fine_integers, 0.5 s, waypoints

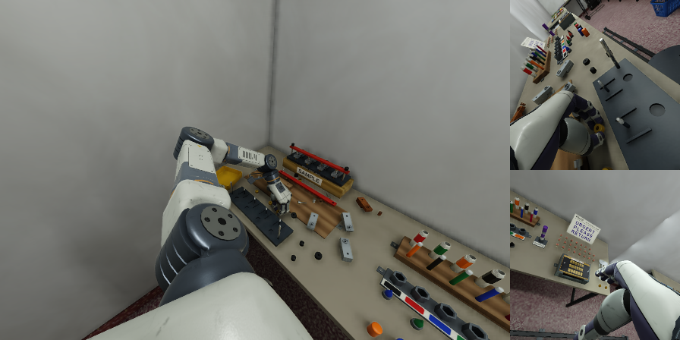R 341 -497 433, 0 0 -100, 100 0 0, 96, tips 15 -12 123, 21 106 124, 4 106 125, -13 107 122, -28 104 102. L 384 510 10, 0 -1 -100, -30 95 0, 9, tips 15 -36 124, 24 -60 125, 6 -59 125, -10 -40 63, -21 -39 56. Base. Head 67 36. Camera 85 81 611, 32 74 -59, 92 -40 0
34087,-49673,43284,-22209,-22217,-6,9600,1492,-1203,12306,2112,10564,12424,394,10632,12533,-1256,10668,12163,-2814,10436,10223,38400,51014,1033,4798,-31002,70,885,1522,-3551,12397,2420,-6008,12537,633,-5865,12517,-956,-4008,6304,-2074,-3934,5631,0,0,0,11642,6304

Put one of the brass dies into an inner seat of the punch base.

34081,-49689,43282,-22208,-22219,-8,9600,1492,-1200,12307,2112,10562,12425,393,10631,12533,-1256,10666,12164,-2815,10434,10224,34816,50733,8492,2461,-31329,95,0,1617,-4933,12004,2267,-5155,12261,599,-5118,12227,-944,-4094,5720,-2095,-4048,5215,7,-3,2,11631,6304
